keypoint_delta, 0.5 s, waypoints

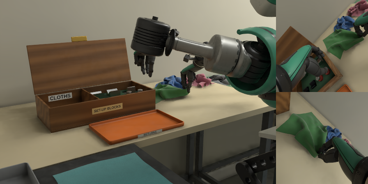R 232 392 1438, 0 100 0, -54 0 84, 0, tips 15 40 125, 25 50 125, 7 49 126, -10 43 56, -22 42 51. L 38 279 1299, 0 100 1, 31 1 -95, 40, tips 15 -19 124, 24 -74 125, 6 -74 125, -10 -40 66, -22 -39 59. Base. Camera 434, 0 27 96, 100 1 0

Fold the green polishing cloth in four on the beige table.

R539500487500499499500499499t507544474i493480489m496478485r499499501l501498502 L501500500497499504499499496t500500500m500500500r500500500l500500500 B500500500
